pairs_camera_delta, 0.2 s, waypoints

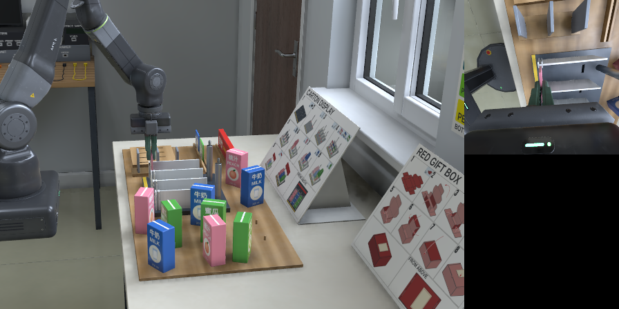R -232 2 1865, -2 94 35, 98 -5 19, 3. Base. Camera 1575, 2 -94 -35

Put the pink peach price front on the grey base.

position x=+0 y=+20 z=+7 rotation rx=+0.0 ry=+0.0 rz=+0.1 grip=-3 | base forward=+0 left=+0 turn_left=+0.0
